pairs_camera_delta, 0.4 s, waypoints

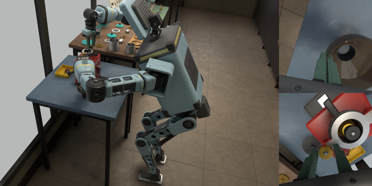R -327 -323 1766, -10 80 59, -63 40 -66, 33. L -346 -15 1633, -9 80 59, 5 -59 81, 1. Base. Camera 1837, 9 -80 -59

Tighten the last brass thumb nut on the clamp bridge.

R: position x=+0 y=+1 z=+1 rotation rx=+3.5 ry=-26.9 rz=-19.9 grip=-33 | L: position x=+0 y=+0 z=+0 rotation rx=+0.0 ry=-0.4 rz=-0.3 grip=-1 | base forward=+0 left=+1 turn_left=+0.0
